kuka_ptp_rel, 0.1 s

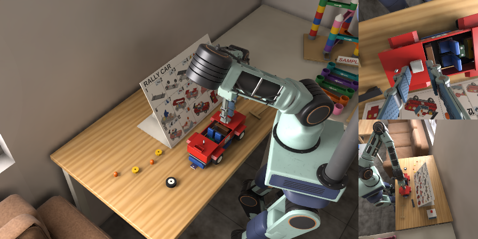R joints -33 59 -78 143 80 58 99, 272 -161 124, 0 -1 -100, 39 92 -1, 34. Torso joints 407. Base. Camera 192 845 1138, 18 -66 -73, -96 -28 1

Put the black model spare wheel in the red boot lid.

PTP_REL {A1 -3.79, A2 -0.09, A3 -0.82, A4 -1.14, A5 -1.25, A6 0.79, A7 2.58}
GRIP(43.8)
SET_torso({t1 0.9})
